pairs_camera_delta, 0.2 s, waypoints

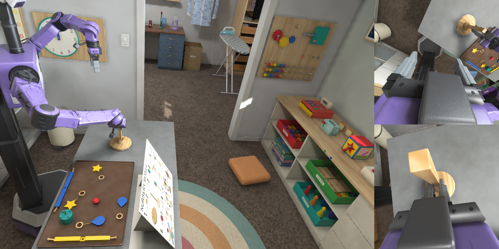R -417 16 1398, -15 28 95, 99 4 14, 15. L -548 -342 1351, -12 82 56, 47 54 -70, 94. Base. Camera 992, 12 -82 -56

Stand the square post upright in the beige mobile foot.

R: position x=-1 y=+2 z=+0 grip=-15 | L: position x=+0 y=+0 z=-1 rotation rx=+0.1 ry=-0.1 rz=+0.1 | base forward=+0 left=+0 turn_left=+0.0
